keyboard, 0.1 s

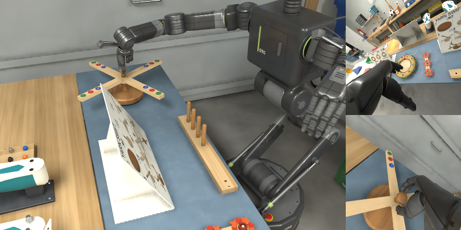R -233 702 1366, 0 100 0, -21 0 98, 44, tips 14 17 124, 24 76 125, 7 76 125, -10 41 61, -22 40 56. L 361 469 651, 0 100 0, 70 0 71, 96, tips 15 12 123, 21 -106 124, 4 -106 125, -13 -107 122, -28 -104 102. Base. Camera 852, 0 58 82, 100 0 0

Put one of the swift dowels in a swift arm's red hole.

R> x2 middle 0 -1 0 ring 0 0 2 little 0 -1 2
